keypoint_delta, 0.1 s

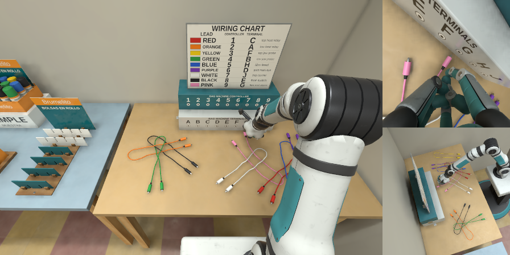R 300 669 624, 4 89 46, 97 7 -23, 29, tips 0 23 109, 10 -3 147, 22 30 147, 4 -6 127, 22 9 82. Base. Head 0 45. Camera 1557, 0 71 71, 100 0 0

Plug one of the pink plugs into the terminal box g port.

R484520513492500503511501498t500505491i500500500m500500500r506492489l498498511
